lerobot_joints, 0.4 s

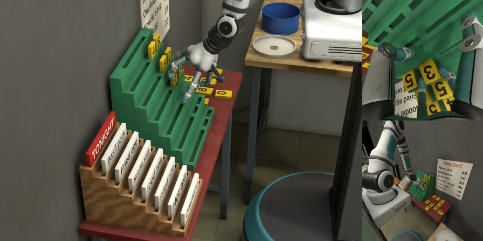R joints -26 34 133 44 -25 -14, 525 146 187, 57 -5 -82, 81 -9 58, 66, tips 0 -39 146, 98 -32 141, 27 33 146, -26 33 146, -98 -32 141. Torso joints 780. Base. Camera 287 1773 1191, 12 -81 -58, -99 -14 -1
{"j1.pos": -26.0, "j2.pos": 33.8, "j3.pos": 133.4, "j4.pos": 44.3, "j5.pos": -25.0, "j6.pos": -14.3, "grip.pos": 42, "thumb_x.pos": 0.0, "thumb_y.pos": -39.1, "thumb_z.pos": 145.6, "index_x.pos": 97.6, "index_y.pos": -31.6, "index_z.pos": 140.6, "middle_x.pos": 26.5, "middle_y.pos": 32.9, "middle_z.pos": 145.9, "ring_x.pos": -26.3, "ring_y.pos": 33.1, "ring_z.pos": 146.2, "little_x.pos": -97.8, "little_y.pos": -31.6, "little_z.pos": 140.8, "t1.pos": 779.5, "forward.pos": 0.0, "left.pos": 0.0, "turn_left.pos": 0.0}

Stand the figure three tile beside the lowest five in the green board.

{"j1.pos": -26.2, "j2.pos": 34.8, "j3.pos": 133.5, "j4.pos": 42.9, "j5.pos": -25.9, "j6.pos": -12.5, "grip.pos": 40, "thumb_x.pos": 0.0, "thumb_y.pos": -39.7, "thumb_z.pos": 145.4, "index_x.pos": 97.0, "index_y.pos": -32.0, "index_z.pos": 140.5, "middle_x.pos": 23.9, "middle_y.pos": 32.3, "middle_z.pos": 145.4, "ring_x.pos": -23.7, "ring_y.pos": 32.6, "ring_z.pos": 145.4, "little_x.pos": -97.5, "little_y.pos": -31.4, "little_z.pos": 141.0, "t1.pos": 779.5, "forward.pos": 0.0, "left.pos": -0.1, "turn_left.pos": 0.0}
